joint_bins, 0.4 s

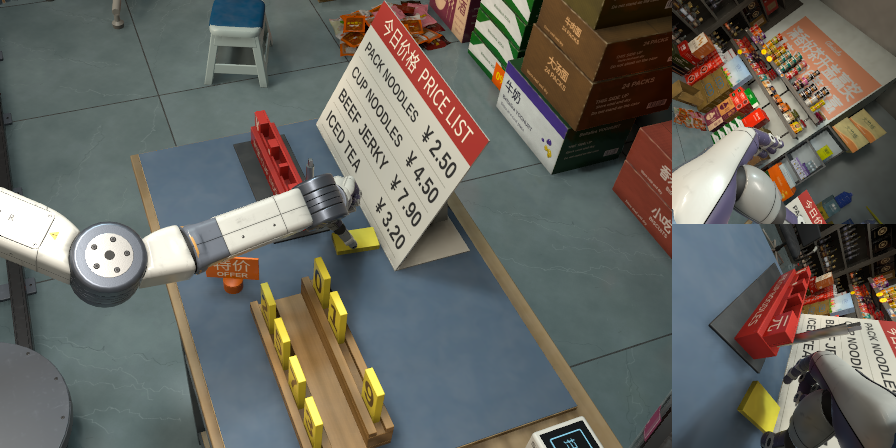R joints 57 46 -49 50 97 -54 -92, 712 -435 67, 43 -18 -88, 40 92 0, 44, tips 15 7 125, 15 87 126, 6 44 75, -10 40 66, -22 39 60. L joints 18 16 -28 142 -20 -63 123, 512 87 386, 71 -70 12, -70 -71 -5, 96, tips 15 12 123, 21 -106 124, 4 -106 125, -13 -107 122, -28 -104 102. Torso joints 738. Camera 113 -1129 1069, 43 52 -74, 80 -59 5

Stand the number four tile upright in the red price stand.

123 118 132 111 132 130 109 93 128 134 128 128 123 128 128 128 128 128 128 128 128 128 128 128 128 128 128 128 128 128 255 128 128 128 128 128 128 128 128 128 128 128 128 128 128 128 128
